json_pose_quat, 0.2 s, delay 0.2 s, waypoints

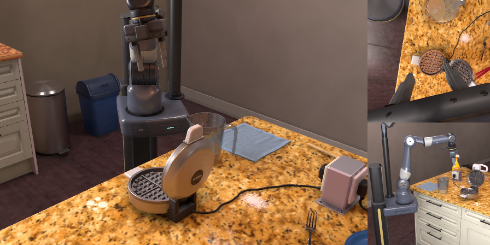R 515 -31 347, 22 14 -97, 39 89 22, 60. Camera 1598 -189 682, -88 21 -43, 22 98 2
{"arm": {"position": [0.515, -0.031, 0.347], "rotation": [0.092, 0.213, 0.968, 0.092], "gripper": 0.060}}

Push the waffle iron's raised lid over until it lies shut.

{"arm": {"position": [0.610, -0.006, 0.331], "rotation": [0.153, 0.304, 0.933, 0.122]}}
